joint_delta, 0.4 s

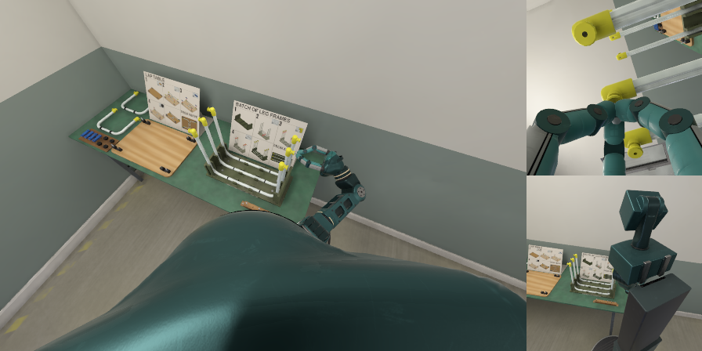R joints 62 27 57 115 -88 139, 461 -231 349, 56 83 0, -63 43 -65, 0, tips 0 -6 151, 7 4 152, -7 4 152. Torso joints 721. Base. Camera 95 -13 899, 48 -10 -87, -20 -98 0

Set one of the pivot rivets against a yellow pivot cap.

R494494510501508501501t500510495i483494490m517494490 B500500500
